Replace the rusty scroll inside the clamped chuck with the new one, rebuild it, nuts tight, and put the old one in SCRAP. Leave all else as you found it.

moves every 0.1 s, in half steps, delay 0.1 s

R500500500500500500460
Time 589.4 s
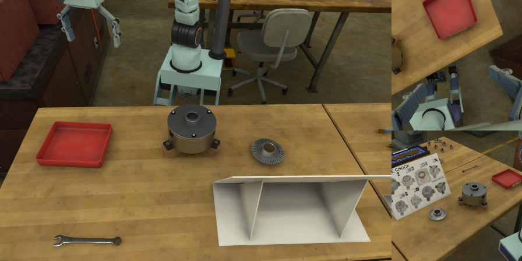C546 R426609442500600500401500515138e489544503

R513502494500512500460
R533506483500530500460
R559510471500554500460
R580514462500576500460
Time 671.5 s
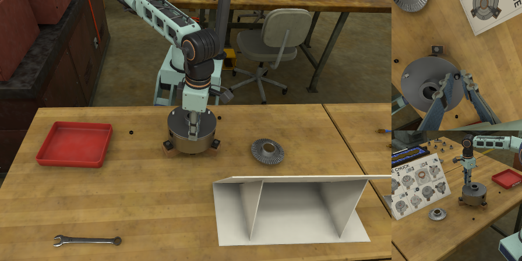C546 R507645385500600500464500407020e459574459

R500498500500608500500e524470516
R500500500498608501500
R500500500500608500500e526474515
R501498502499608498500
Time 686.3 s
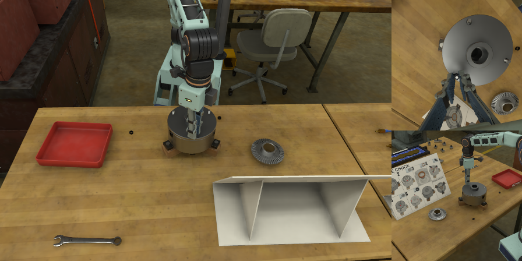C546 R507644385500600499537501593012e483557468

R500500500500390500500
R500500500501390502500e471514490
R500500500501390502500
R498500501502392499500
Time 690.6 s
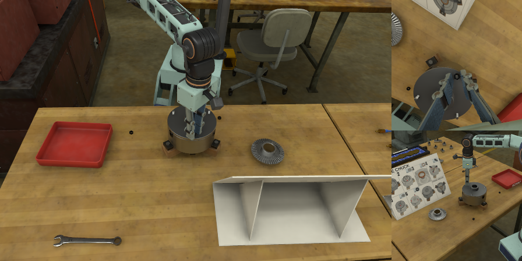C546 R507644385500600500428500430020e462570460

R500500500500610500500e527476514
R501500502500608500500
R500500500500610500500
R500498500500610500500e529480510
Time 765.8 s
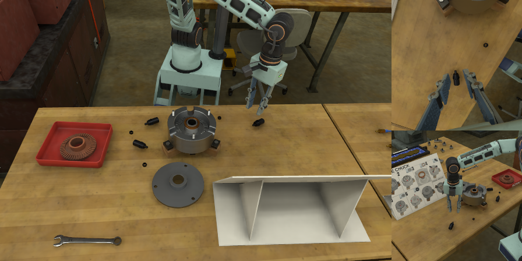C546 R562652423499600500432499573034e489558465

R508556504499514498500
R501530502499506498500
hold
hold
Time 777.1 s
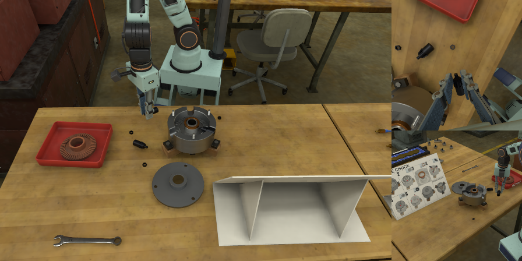C546 R466656420500600499433501574020e462551501

R551406489502446499500
R571424485502446499500
R593452480501446502500e497506471
R606478477500444500500e494510455
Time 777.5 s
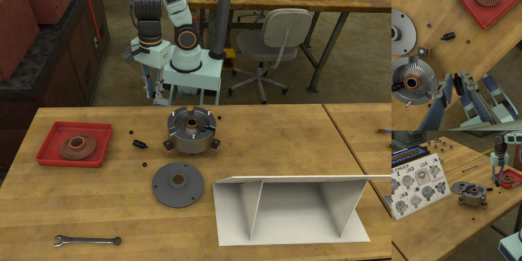C546 R476636418500600499409500542020e465549504

R606496477502446499500e497512447
R600506479500450497500e499514443
R575526484499462498500e496514451
R545544491499476498500
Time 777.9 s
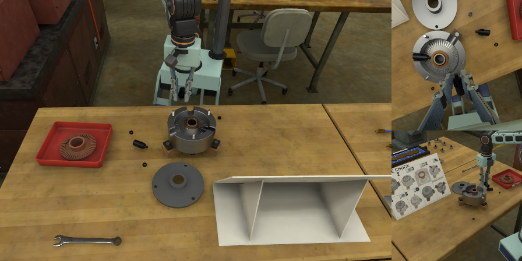C546 R499634413499600500400499503020e465552493

R520548496500488497500
R506542498
R500524500
R498508501
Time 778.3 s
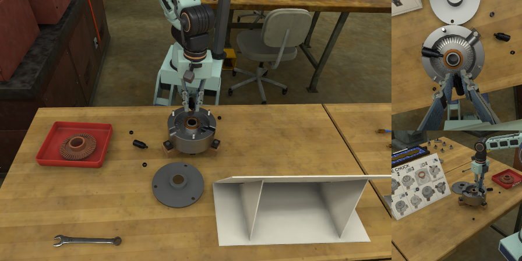C546 R505643412500600500400500492020e463554487

hold
hold
R500500500
R500502500
R500506500
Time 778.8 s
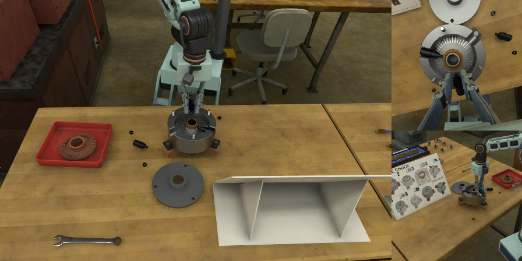C546 R505644412500600500400500492020e463554487

R499508498
R500508500
R500510500
R500510500
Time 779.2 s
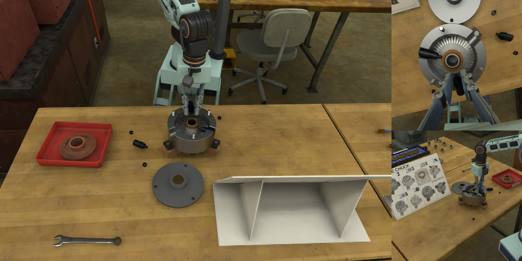C546 R505647412500600500400500492020e463555486

R500510500
R501510502
R501510502
R500510500
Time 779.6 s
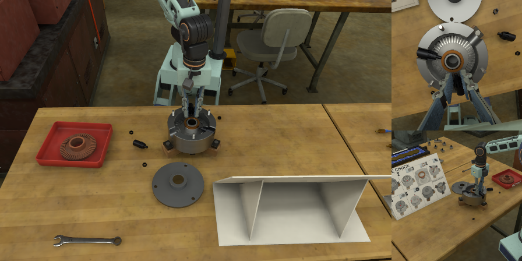C546 R505649412500600500400500492020e463555485

R499510498
R500510500
R500510500
R500510500
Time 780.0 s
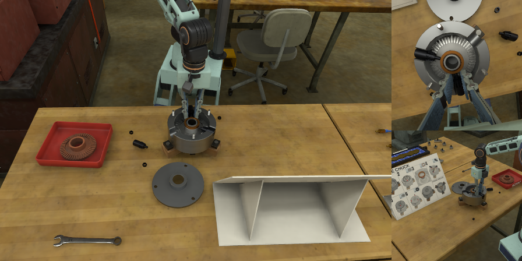C546 R505651412500600500400500492020e463556484

R500510500
R498506501
hold
R500502500
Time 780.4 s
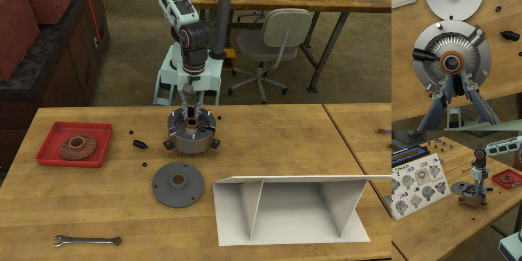C546 R505652412500600500400500492020e462556484

hold
hold
R500500500498500501510
R500498500498500501507
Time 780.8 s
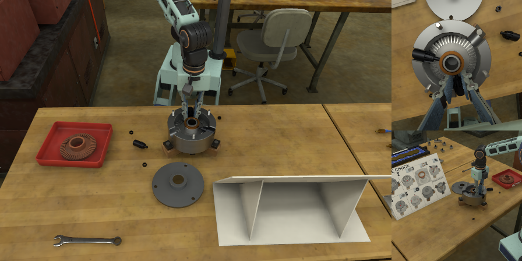C546 R505653412500600500400500492020e462556484

hold
hold
R500500500
hold
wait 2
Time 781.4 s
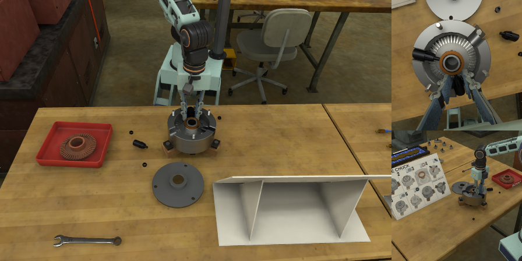C546 R505652412500600500400500492028e463556484

R500476500e495500507
R500450500500500500506
R498430501500498500500
R496424498500494500500
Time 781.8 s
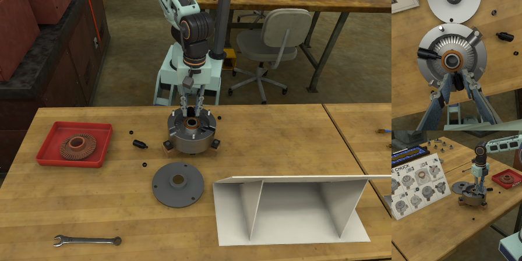C546 R505643412500600499400500491034e464554487

R476436487502482499500
R450456474502468499500
R421478459501456502500e447536474
R402494452501446502500
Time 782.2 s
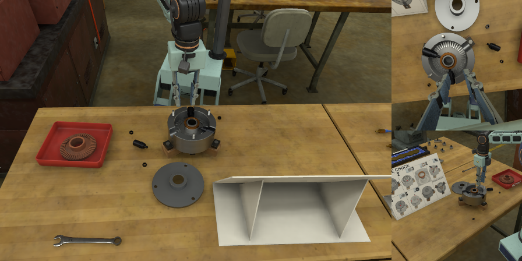C546 R495632407500600499405500470034e458557486

R397516446500444500500
R399534449500444500500
R418562459500442503500
R438590466500442503500e446562470
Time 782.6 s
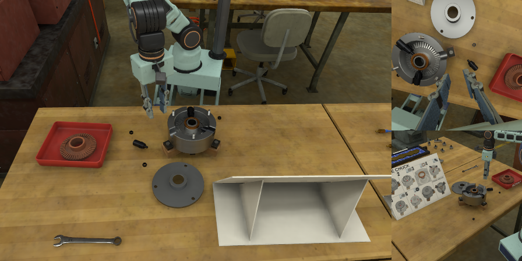C546 R476637397501600500422501437034e447566481

R461606478498444501500e448564473
R477606488498450501500e458558481
R489584496498464501500
R497558497498480501500
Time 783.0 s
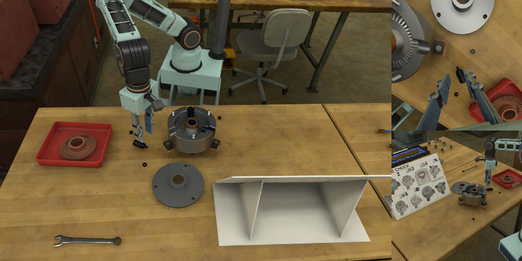C546 R468659393500600500452501412034e437580475

R500530500498492501500
hold
hold
hold
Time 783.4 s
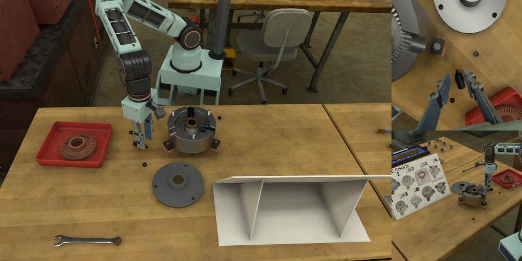C546 R468664393500600500458500409034e435583474

R500514497
R498528494500502500500
R499534496
R499530498500502500500
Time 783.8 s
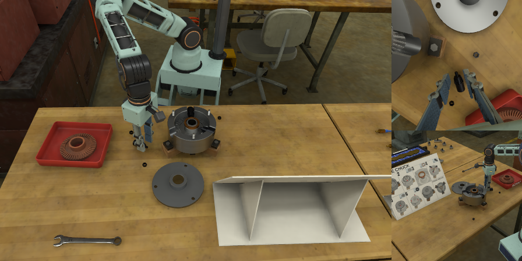C546 R468669392500600500457500410034e435585472

R500518500
hold
hold
R500498500500500500466
hold
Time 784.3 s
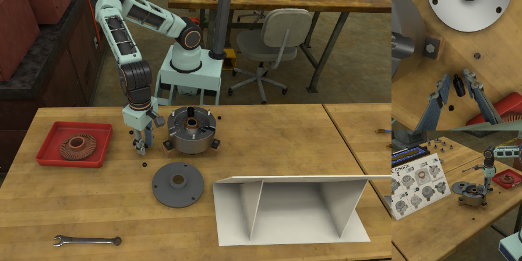C546 R468671392500600500456500410034e434585472

R500500500
hold
hold
hold
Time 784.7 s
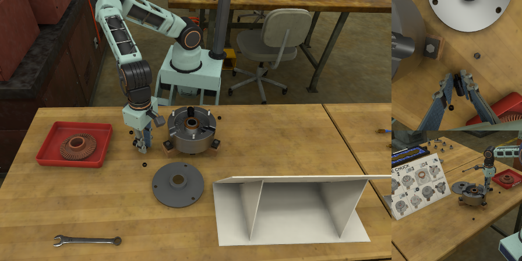C546 R468671392500600500456500410020e434585472

hold
hold
R500478500500494500500e498500504
R501452502500484500500e499492508
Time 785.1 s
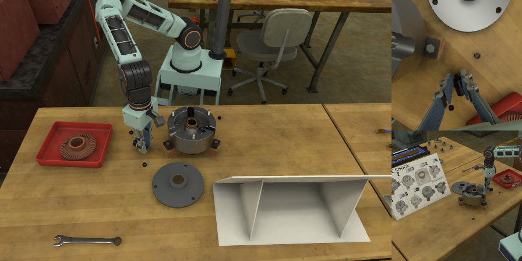C546 R468671392500600500457500410020e434585472

R504420502500466500500e506482510
R511400501500452500500e512478508
R524390503500442500500e517478501
R539394506501438502500e523478494
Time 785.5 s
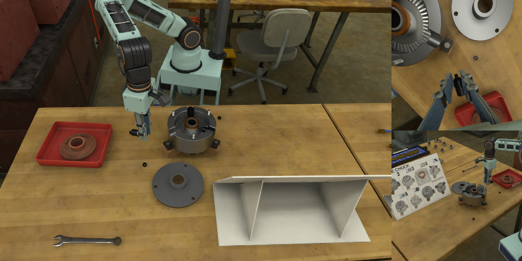C546 R469653392500600499483499401020e435582474

R560406509501438502500e528480484
R581424513503438500500
R594458512502440499500
R598488514500444500500
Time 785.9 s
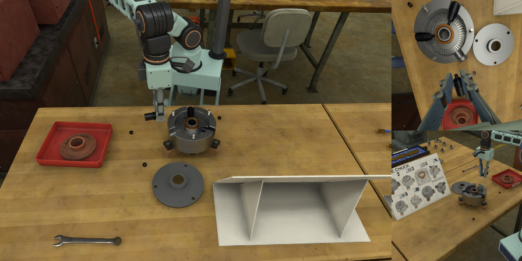C546 R484634395500600500530500405020e441578472

R578520512500456500500e512512471
R549540509500470500500e499522477
R521550503500484497500
R507544502
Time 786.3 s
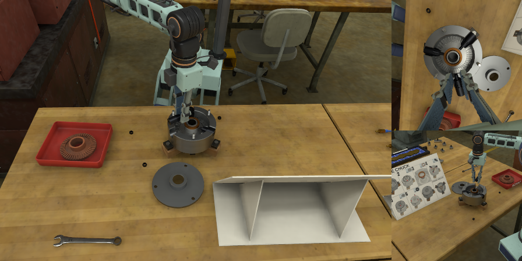C546 R498641397500600500557500418020e444580465

R500526500
hold
hold
hold
R500500500
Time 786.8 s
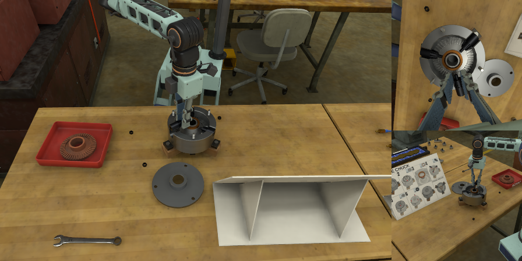C546 R499644397500600500557500418020e443582465

R500502500
R500506500
R498508501
R498510501
R500510500
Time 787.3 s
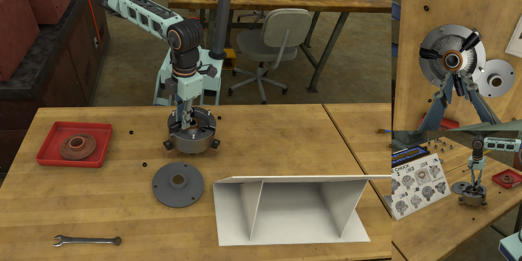C546 R498645397500600500557500418020e443582465

R500510500
R500510500
R500510500
R500510500
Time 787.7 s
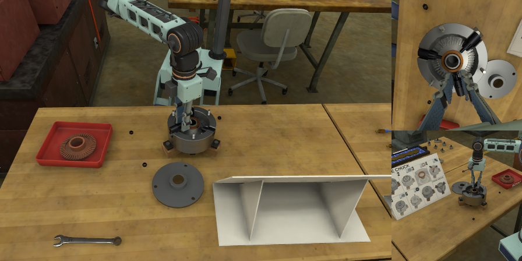C546 R498648397500600500557500418020e442583465

R500510500
R500512500
R500500500500500500500
R499492498
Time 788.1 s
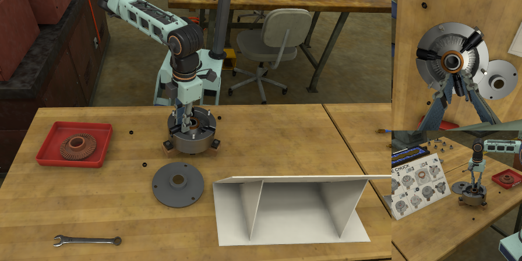C546 R498650397500600500557500418020e442583465

hold
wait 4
R500500500
R501498502
R501500502
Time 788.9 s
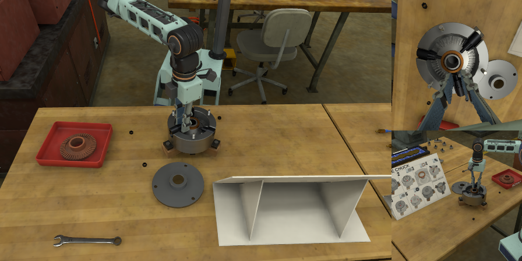C546 R498649397500600499557500418020e442583465

R501504502
R500508500
R500508500
R500510500
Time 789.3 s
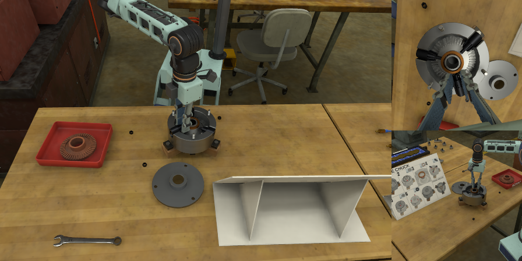C546 R499650397500600499557500418020e442583465

R500510500
R500510500
R500510500
R500508500
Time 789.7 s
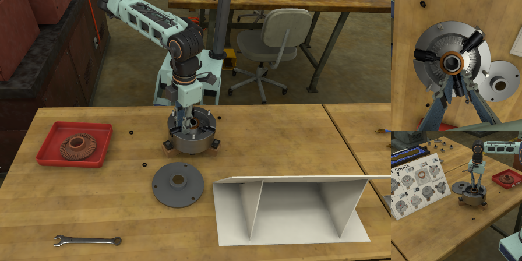C546 R499652397500600499557499418020e441584464

hold
hold
R500502500502500499510
R500502500502500499508
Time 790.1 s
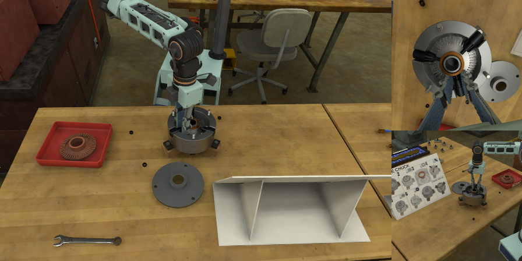C546 R499652397500600499557499418020e442583464

R500500500
hold
hold
hold
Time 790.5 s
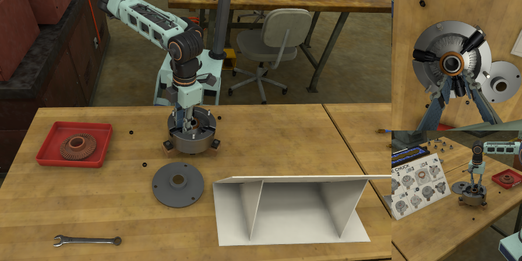C546 R499652397500600500557500418028e442584464

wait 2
R500478500
R500456500
R500438500e512482505
R500434497500502500540e514482501
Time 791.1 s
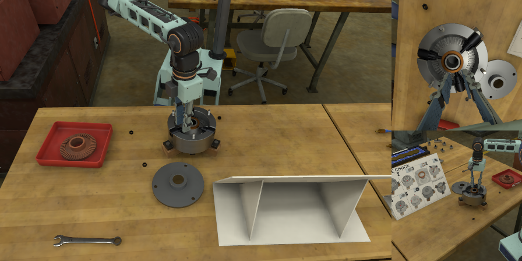C546 R499644397500600500557500418028e443581465

R500446482500508500540
R501466460500514500540
R498486429501524502535
R496496402501534502500e557518437
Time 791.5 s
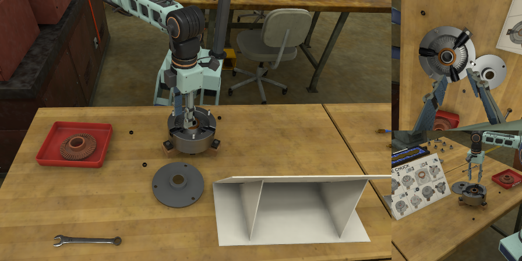C546 R498636391500600500551500414056e447579464

R497510390500538500500e562532427
R497524390498538501500e564540430
R497550406497538503500e551544439
R498576426497540503500e534546453
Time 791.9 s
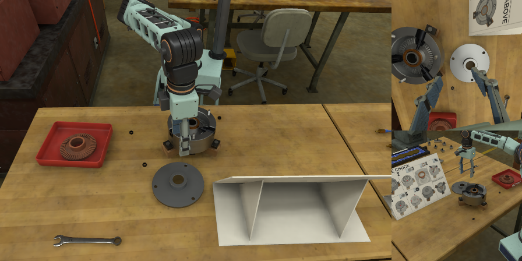C546 R497639368500600501525501403072e460585448

R496594449496538501500e508544469
R498596470497534500500
R498578486497524500500
R498552494497512500500
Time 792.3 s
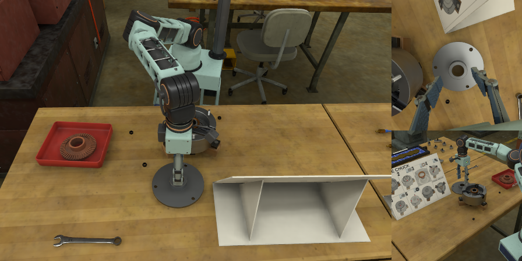C546 R497660359500600501497501400072e464596440

R500528500497506500500
hold
hold
hold
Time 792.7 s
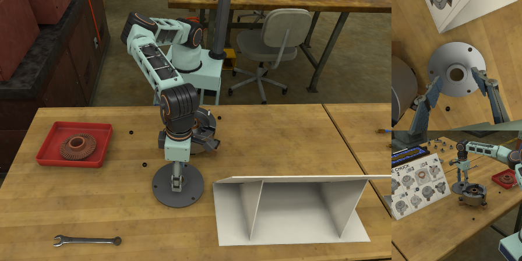C546 R497663359500600500494500400072e463597440

R499514498
R499526498
R500532500
R501526502500498500500
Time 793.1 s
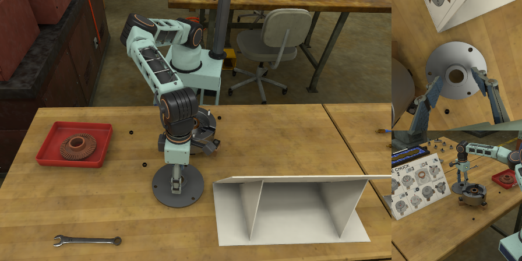C546 R497668359500600500495500400072e462598440

R500516500
hold
hold
R500500500500500500460
R500500500500500500460
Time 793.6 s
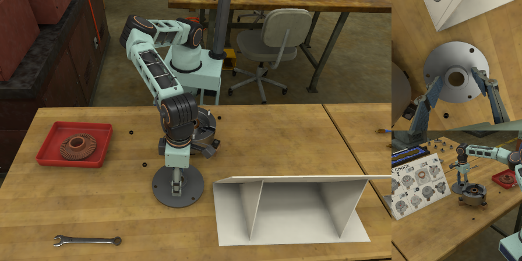C546 R497670359500600500495500400072e461599439

R500500500500500500460
R500500500500500500460
R500500500500500500460
R500500500500500500490
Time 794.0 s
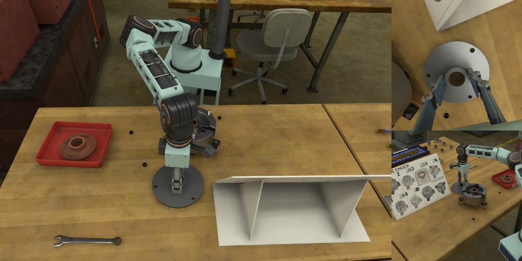C546 R497670359500600500495500400052e462599439

R500500500500500500490
R500500500500500500490
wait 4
R500494500
R500486500e502500499
R500474500e504496499
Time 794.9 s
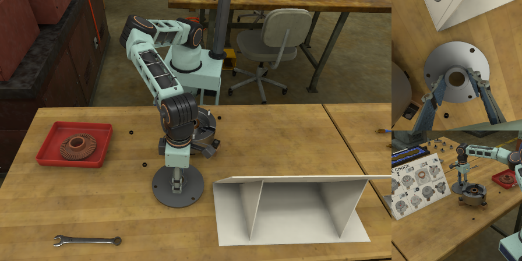C546 R497670359500600500495500400051e461599439

R500458500e508490501
R503444500
R501430502498502501500
R500424503500506500500
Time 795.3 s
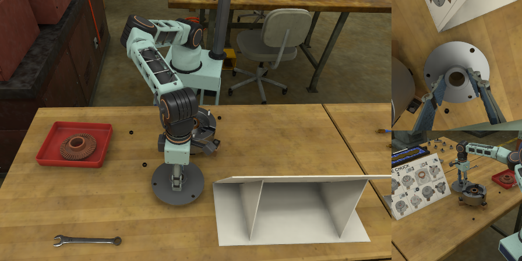C546 R497665358500600500495500400051e462598440

R501422504499510498500
R501420504498512501500
R502412509498516501500
R504404515498520501500e521472509
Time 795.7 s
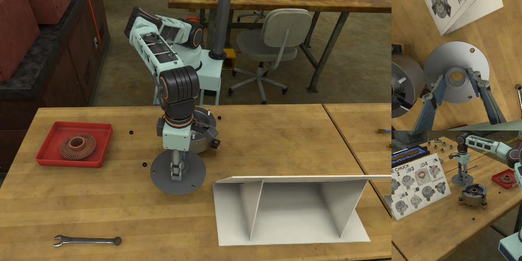C546 R497650359500600501489501401051e467592441

R504398520500520500500e519472513
R506396532499522498500e517458520
R510400546499522498500e507450533
R513418568498522501500
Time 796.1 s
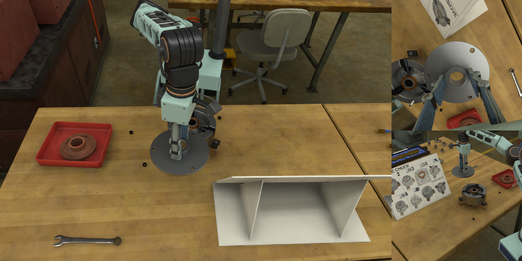C546 R498630363500600500473500404051e471584443

R515440586500524500500
R517464601500524500500
R519482604502522499500e458450580
R520500601503522500500e464460575
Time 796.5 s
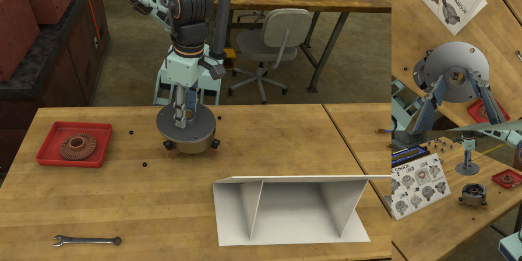C546 R502619383500600499454499411051e462569462

R516512588503520500500e474468566
R511528566503518500500e482478549
R508538540502514499500e486490530
R504542523502512499500
